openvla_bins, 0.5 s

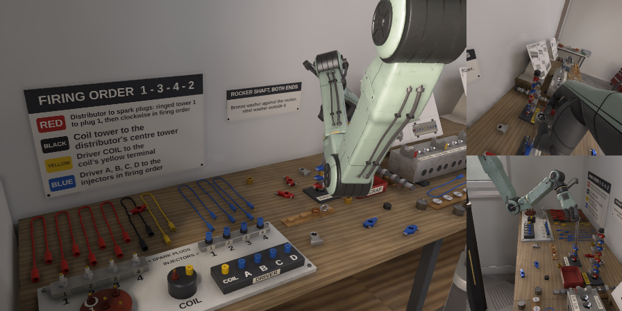R 328 -118 1285, -17 73 66, 89 -17 42, 10, tips 22 36 128, 24 75 130, 8 54 76, -13 51 67. Base. Camera 1501, 2 -91 -41

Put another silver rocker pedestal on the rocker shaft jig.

127 196 158 128 128 128 0 128 128 128 128 128 128 128 128 128 128 128 128 128 128 128
